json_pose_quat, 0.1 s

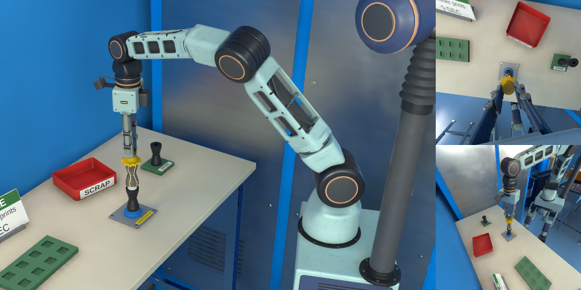R 563 -148 1072, 0 0 -100, 7 -100 0, 27. Base. Camera 133 1187 1865, 13 -86 -49, -99 -17 4
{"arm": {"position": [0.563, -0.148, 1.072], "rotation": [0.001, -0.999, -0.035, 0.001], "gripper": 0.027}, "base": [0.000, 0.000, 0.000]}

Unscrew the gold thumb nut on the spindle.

{"arm": {"rotation": [0.001, -0.991, -0.135, 0.001], "gripper": 0.023}}
